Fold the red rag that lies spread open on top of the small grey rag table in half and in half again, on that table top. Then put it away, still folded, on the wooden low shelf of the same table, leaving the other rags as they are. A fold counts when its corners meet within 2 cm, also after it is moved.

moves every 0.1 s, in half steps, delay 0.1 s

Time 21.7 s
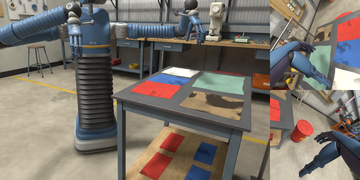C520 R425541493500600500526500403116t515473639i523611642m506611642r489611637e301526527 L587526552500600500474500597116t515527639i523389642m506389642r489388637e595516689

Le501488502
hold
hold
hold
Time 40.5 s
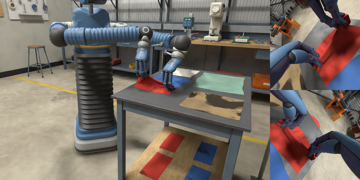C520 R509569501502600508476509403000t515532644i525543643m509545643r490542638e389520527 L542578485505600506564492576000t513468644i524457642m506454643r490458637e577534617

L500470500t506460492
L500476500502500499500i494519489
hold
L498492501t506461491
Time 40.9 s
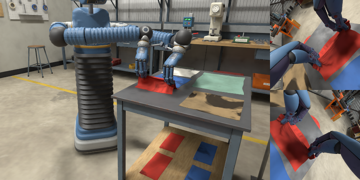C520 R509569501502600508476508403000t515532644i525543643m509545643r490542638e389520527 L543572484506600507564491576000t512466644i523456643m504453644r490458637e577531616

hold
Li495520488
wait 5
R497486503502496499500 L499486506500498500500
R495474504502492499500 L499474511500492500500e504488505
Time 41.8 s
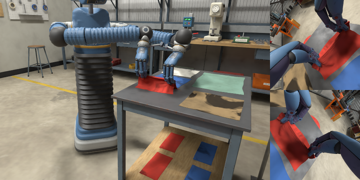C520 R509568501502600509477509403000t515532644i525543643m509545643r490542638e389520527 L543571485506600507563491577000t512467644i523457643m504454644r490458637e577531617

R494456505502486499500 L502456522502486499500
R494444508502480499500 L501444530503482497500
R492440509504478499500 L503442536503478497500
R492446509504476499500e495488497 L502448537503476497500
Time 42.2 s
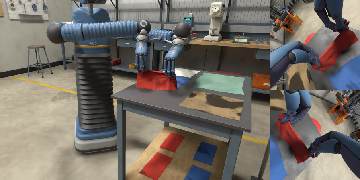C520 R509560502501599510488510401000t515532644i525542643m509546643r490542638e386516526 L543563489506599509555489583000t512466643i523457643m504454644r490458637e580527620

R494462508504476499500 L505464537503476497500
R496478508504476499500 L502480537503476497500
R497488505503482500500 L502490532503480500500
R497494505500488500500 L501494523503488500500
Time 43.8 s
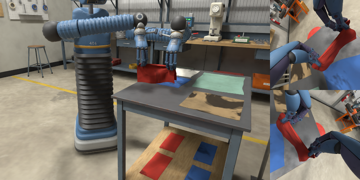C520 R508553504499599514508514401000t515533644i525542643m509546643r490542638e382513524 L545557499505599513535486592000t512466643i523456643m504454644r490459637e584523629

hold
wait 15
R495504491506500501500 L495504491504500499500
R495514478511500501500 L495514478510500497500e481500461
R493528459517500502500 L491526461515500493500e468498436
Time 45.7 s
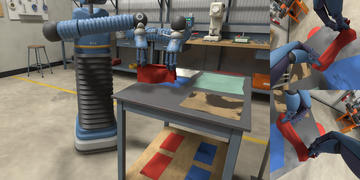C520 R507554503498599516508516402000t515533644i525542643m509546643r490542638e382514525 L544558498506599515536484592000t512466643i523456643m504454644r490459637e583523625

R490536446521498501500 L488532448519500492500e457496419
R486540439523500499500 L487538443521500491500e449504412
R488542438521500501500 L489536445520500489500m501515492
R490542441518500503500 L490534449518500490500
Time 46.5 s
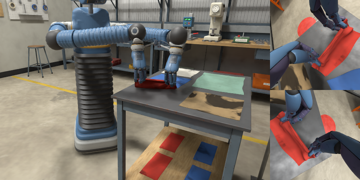C520 R504572481500591541510541409000t515533644i525543643m509546644r490542638e386526526 L542574478513591539534459585000t513465644i523456643m505453645r490459637e564525596

R492534468 L494522471t505461491i493522488
R492526478 L494514479m496518490
R494516487t503540491 L496506488i493521488
Rt502530495i494488492m496490494r500504500 L495498494t504471495i495513492m496512492r500496500
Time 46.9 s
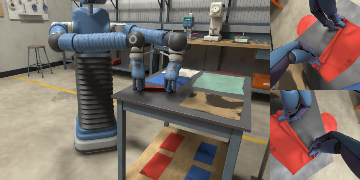C520 R503579475499590543509543410000t515533644i525543643m509546644r490542638e387527527 L541579473514591539534459585000t513466643i524457643m510452645r490459637e560526593

R498498501t501510500i498501497m498501497r500510500 L499496498t503492500i498499497m496502495r500490500
Rt501496500i499511499m498509498r500513500 Lt503506501i500489499m498493497r500491499
Rt501492500i499511499m499509498r500510500 L498496501t504510501i501489499m498494496r500490500
Rt501490500i498510499m498508499r500506500 Lt503511501i501491500m498494498r500493500
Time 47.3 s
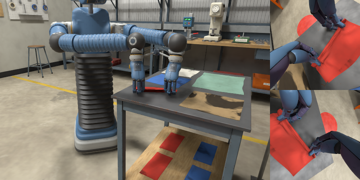C520 R503580474498590543508543410003t515533644i524550642m507552642r490553637e388527527 L541580472514591538533459585003t514467644i523449642m507448642r490450637e560527592

Rt500495500i499504500m499503500 Lt500505500i500496501m499497500
Rt500498500i500500501m500500501 L496494501t499500500i500500501
Rt500497500i501501501m501501501r500503500e521490506 Lt499502500i500498500m501498501r500497500
R499494498 L495492494t500502500
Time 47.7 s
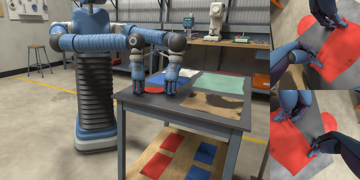C520 R503580474498590543508543410015t515527644i523557642m506557642r490557637e388527527 L541580472514591538533459585015t515474644i523443642m506443642r490444637e560527592

R498490494t500498500m500501500r500501500 L494488487m500498500
R497484490t500496500i500504500m500504500r500503500e525484508 L492482478t500504500i500496500m500496500r500496500e467488465
R496476488493498504500t500498500i500501500m500501500r500501500 L492476471499500498500t500502500i500498500m500498500r500498500
R495462494484498503500t500495500i500504500m500504500r500504500 L491462476491500502500t500505500i500496500m500495500r500495500
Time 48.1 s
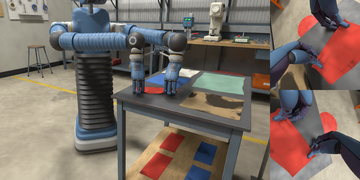C520 R502578472498590543508543410021t515524644i523560642m506560642r490560637e389523527 L541578468514592537534460585023t515477644i523439642m506440642r490439637e557525589

R495454504476498502500t500498500i500501500m500501500r500501500 L493456488485500504500t500502500i500499500m500498500r500498500
R488446510472496500500t500495500i500504500m500504500r500505500 L494454502484506505500t500505500i500496500m500495500r500495500
R476442515474492500500t500499500i500501500m500501500r500501500 L492462512487514506500t500502500i500498500m500499500r500498500
R455444514482490500500t500496500i500504500m500504500r500504500 L488476517489524506500t500505500i500495500m500496500r500496500
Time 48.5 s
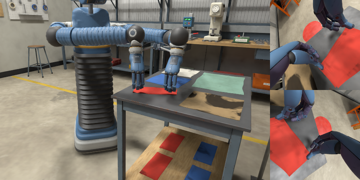C520 R502570471498595531509532406027t515521644i523562642m506562642r490563638e384518525 L540571465512596527538471588029t515480644i523437642m506436642r490436637e560524592

R447446517489490499500t500499500i500501500m500501500r500501500 L483488517493532504500t500502500i500498500m500499500r500499500
R443448516494488499500t500495500i500504500m500505500r500504500 L484492518495534504500t500505500i500496500m500495500r500496500e503510503
R444448517494488499500t500495500i500505500m500505500r500505500 L482492520497536503500i500497500
R443446518494488499500 L484492521495538504500r500497500
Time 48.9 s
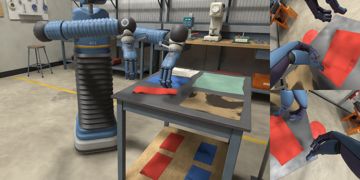C520 R490558474496598521518521404035t515516644i523566642m506567642r490567638e366511521 L537568469513598517559478578039t515486644i523432642m506432642r489431637e564526596

R441448520496488498500 L481494521497538505500
R441448517496488498500 L484494518498536504500
R441448517496488498500 L484494518498536504500
R441448517496488498500 L484492518498536504500
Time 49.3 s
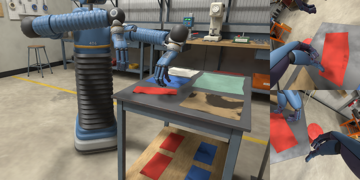C520 R478548477496599516526516405042t515513644i523570642m506570642r489571638e351506520 L534568472515598511579482559042t515487644i523430642m506430642r489429637e564529597

R441448517496488498500 L485494520498536504500e492508494
R441448517494488499500e447494502 L484494518498536504500e491506492
R441448520494488499500 L485492520498538504500e490508490
R441450520496488498500 L484494518499538506500e487510487
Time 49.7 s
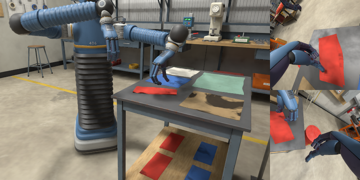C520 R466538481496599511535512407042t515513644i523570642m506570642r489571638e337503520 L531567476514599505592485536042t515487644i523430642m506430642r489429637e564529597

R441450517496488498500 L484494518499536506500
R441448517496488498500 L484494518499536506500
R441448517496488498500 L484494518501536504500
R444450517496488498500 L483494517501536504500
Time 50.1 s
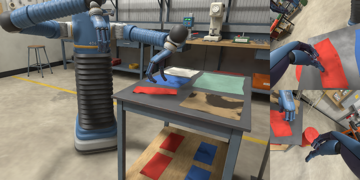C520 R454528484497600507543508410042t515513644i523570642m506570642r489571638e324500522 L528567479510599501599490509042t515487644i523430642m506430642r489429637e563531596

R449454516497490497500 L484494515501532504500
R460464512499492498500 L490494513501524504500
R472476507499494498500 L495494509500516503500
R487486506 L497496505500508500500
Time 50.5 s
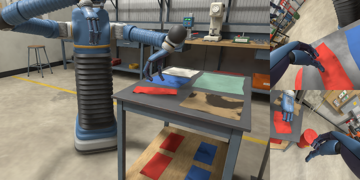C520 R445520487497600505549505413042t515513644i523570642m506570642r489571638e316498524 L525566482507600499599493488042t515487644i523430642m506430642r489429637e561532595

hold
hold
L497496500500500500500
L496498501
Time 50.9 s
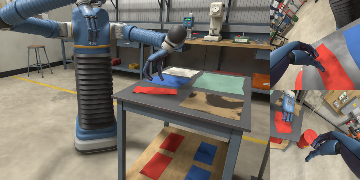C520 R444519487498600505550505413042t515513644i523570642m506570642r489571638e315498524 L525567482507600499599493486042t515487644i523430642m506430642r489429637e561532594

L496508501500502500500
L497524500e490508490
L496540498500504500500e488512489
L494548499500504500500
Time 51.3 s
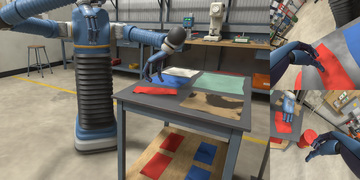C520 R444519487498600505550505413042t515513644i523570642m506570642r489571638e315498524 L525569482507600499599493485042t515487644i523430642m506430642r489429637e561533594

L494546499500504500500
L496534501
L496522501
L497516503
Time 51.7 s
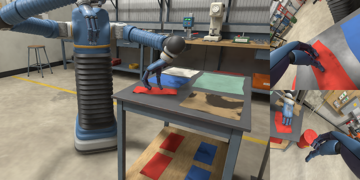C520 R444519487498600505550505413042t515513644i523570642m506570642r489571638e315498524 L524579481507600499598493482042t515487644i523430642m506430642r489429637e560536594

L498508501
Li500499501
Lt500497500i500501501m500502501r500503500
Lt500495500i500503501m500504501r500505500
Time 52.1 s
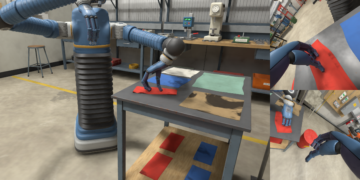C520 R444519487498600505550505413042t515513644i523570642m506570642r489571638e315498524 L524581481506600499598494482041t515488644i523432641m506431641r489429637e559538594

Li500503501m500504501
Lt500495500i500503501m500504501r500505500
Lt500495500i500503501m500504500r500505500
Lt500495500i500503501m500504500
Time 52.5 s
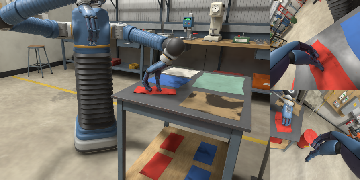C520 R444519487498600505550505413042t515513644i523570642m506570642r489571638e315498524 L524581481506600499598494482032t515483644i523436641m506436642r489435637e559538594

Lt500495500i500503501m500504501r500505500
Lt500495500i500503501m500504501r500505500
Lt500495500i500503501m500504500
Lt501495500i500504501m500505500r500505500
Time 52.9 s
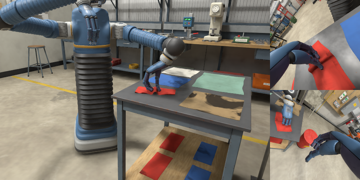C520 R444519487498600505550505413042t515513644i523570642m506570642r489571638e315498524 L524581481507600499598493482020t514478644i523443642m506443642r490442637e559538594

Lt501495500i500504501m500505500r500505500
Lt501495500i500504501r500505500
Lt500495500i501504500m500505500r500505500
Lt500495500i501504500m500505500r500505500
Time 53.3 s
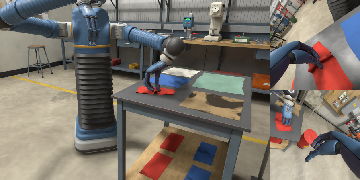C520 R444519487498600505550505413042t515513644i523570642m506570642r489571638e315498524 L524581481507600498598493482012t514476644i522449642m506448642r490447637e559537594

Lt500495500i500504500m500505500r500505500
Lt501500500i500504500m500505500r500505500
Li500505500m500505500r500505500
Li500505500m500505500r500505500
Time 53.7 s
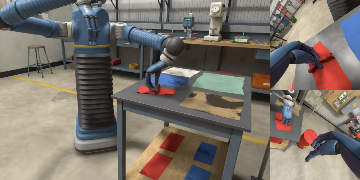C520 R444519487498600505550505413042t515513644i523570642m506570642r489571638e315498524 L524581481507600498598493482006t514475644i523454642m506454642r489454637e560537594

Lt500498500i499500500m500501500
Lt501483499i498506496m499504497
Lt502468497i496513492m499507495
R498498501 Lt504457494i495519490m499510494
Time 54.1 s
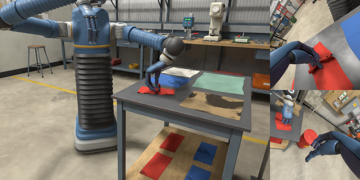C520 R444519487498600505550505413042t515513644i523570642m506570642r489571638e315498524 L524581481507600498598493482004t514475644i523455642m506456642r489458637e560537594

L497500503t505459493m500511494
L497492503t505460493m500512494
L498480501500500500500i496519489
L500464503500500497500t505461492i496520489
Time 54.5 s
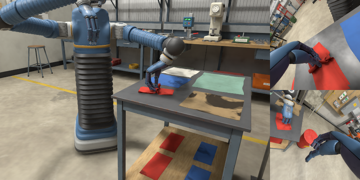C520 R444519487498600505550505413042t515513644i523570642m506570642r489571638e315498524 L524580481507600499598493482000t512469644i522456642m507455643r489458637e560537594

L500458503
L498464501
L498478501t505460493i495520489m497514493
L498488501
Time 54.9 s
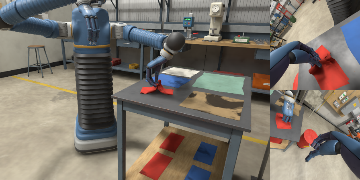C520 R444519487498600505550505413042t515513644i523570642m506570642r489571638e315498524 L525574481508600499598491482000t512469644i522456642m508455643r489458637e560535593

hold
Lm501515492
L497496503t506462492
hold
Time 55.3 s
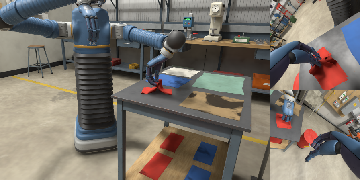C520 R444519487498600505550505413042t515513644i523570642m506570642r489571638e315498524 L525573481508600499598492482000t512467645i525457642m504454644r489458637e560534593

Lt505461491i492520489
hold
L500490500499500498500
L506480501499500496500i493521489
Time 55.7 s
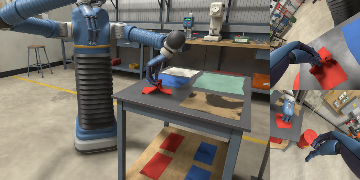C520 R444519487498600505550505413042t515513644i523570642m506570642r489571638e315498524 L525573481508600499598491482000t512468644i524456642m507454644r489458637e560534593

L511464501498500491500e495474491
L519450498497500487500i493521488e495464491
L525436495497500484500e491458486
L527434496498500481500
